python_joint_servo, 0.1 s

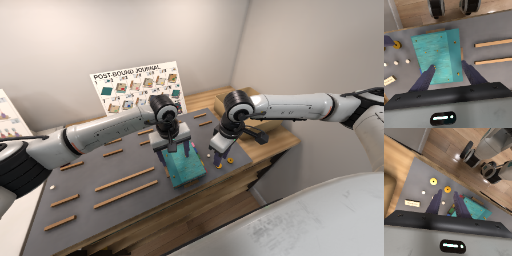R joints 74 59 -83 129 -101 90 -136, 346 -222 75, 1 0 -100, -44 90 0, 37. L joints 76 3 -86 84 -103 90 -97, 424 -60 54, 0 -3 -100, -6 100 -3, 87. Torso joints 357. Base. Camera 145 -28 526, 64 -24 -73, -35 -94 0
right.servo_j([1.293, 1.030, -1.442, 2.252, -1.755, 1.571, -2.380])
right.gripper.move(0.037)
left.servo_j([1.334, 0.059, -1.505, 1.462, -1.806, 1.567, -1.692])
left.gripper.move(0.087)
torso.move(0.357)
base.move(0.000, 0.000, 0.000)

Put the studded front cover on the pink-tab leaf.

right.servo_j([1.282, 1.032, -1.448, 2.250, -1.768, 1.561, -2.383])
left.gripper.move(0.077)
